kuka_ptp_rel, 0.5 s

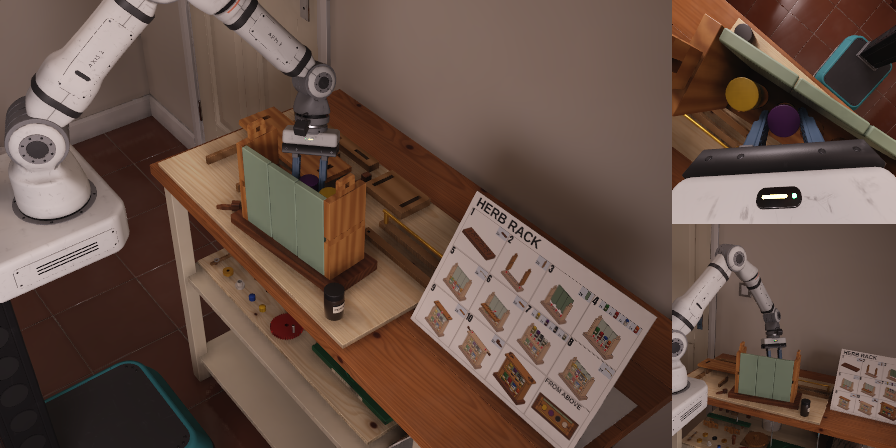R joints 23 37 103 -24 51 130, 500 -263 195, -25 -24 -94, -70 72 0, 41. Torso joints 598. Base. Camera -328 -1443 1310, 46 61 -65, 80 -61 0

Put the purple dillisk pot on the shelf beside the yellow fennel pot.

PTP_REL {A1 -0.01, A2 0.07, A3 -0.09, A4 -0.01, A5 0.05, A6 0.08}
GRIP(56.0)
